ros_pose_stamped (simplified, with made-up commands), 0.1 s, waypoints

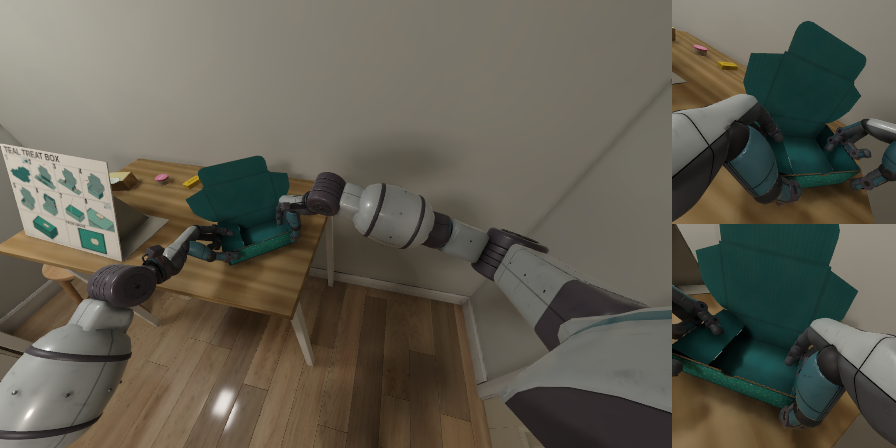R 722 -78 48, 0 37 -93, 100 6 3, 42, tips 2 17 151, 22 104 153, 8 55 94. L 715 83 66, 5 -83 -56, -100 -5 -1, 47, tips 21 -12 153, 21 -104 155, 8 -54 93. Base. Head -24 46. Camera 202 -32 586, 64 -28 -72, -40 -91 0
right_pose: {position: {x: 0.7218, y: -0.0782, z: 0.0485}, orientation: {x: -0.671, y: -0.717, z: -0.139, w: 0.128}}
right_gripper: {position: 0.0421}
right_thumb: {thumb_x: 0.0025, thumb_y: 0.0169, thumb_z: 0.1509}
right_index: {index_x: 0.0219, index_y: 0.1036, index_z: 0.1533}
right_middle: {middle_x: 0.0083, middle_y: 0.0552, middle_z: 0.0936}
left_pose: {position: {x: 0.7151, y: 0.0827, z: 0.0661}, orientation: {x: 0.638, y: -0.611, z: 0.344, w: 0.318}}
left_gripper: {position: 0.0468}
left_thumb: {thumb_x: 0.0213, thumb_y: -0.0120, thumb_z: 0.1529}
left_index: {index_x: 0.0211, index_y: -0.1040, index_z: 0.1546}
left_middle: {middle_x: 0.0085, middle_y: -0.0544, middle_z: 0.0928}
base: {forward: 0.0000, left: 0.0000, turn_left: 0.000}
head: {pan: -0.417, tilt: 0.803}

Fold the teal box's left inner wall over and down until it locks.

right_pose: {position: {x: 0.7210, y: -0.0767, z: 0.0353}, orientation: {x: -0.671, y: -0.716, z: -0.127, w: 0.140}}
right_gripper: {position: 0.0427}
right_index: {index_x: 0.0217, index_y: 0.1036, index_z: 0.1534}
right_middle: {middle_x: 0.0089, middle_y: 0.0554, middle_z: 0.0946}
left_pose: {position: {x: 0.7167, y: 0.0863, z: 0.0519}, orientation: {x: 0.693, y: -0.661, z: 0.212, w: 0.195}}
left_gripper: {position: 0.0455}
left_thumb: {thumb_x: 0.0212, thumb_y: -0.0122, thumb_z: 0.1525}
left_index: {index_x: 0.0206, index_y: -0.1043, index_z: 0.1546}
left_middle: {middle_x: 0.0085, middle_y: -0.0543, middle_z: 0.0932}
base: {forward: 0.0000, left: -0.0001, turn_left: -0.001}
head: {pan: -0.412, tilt: 0.801}
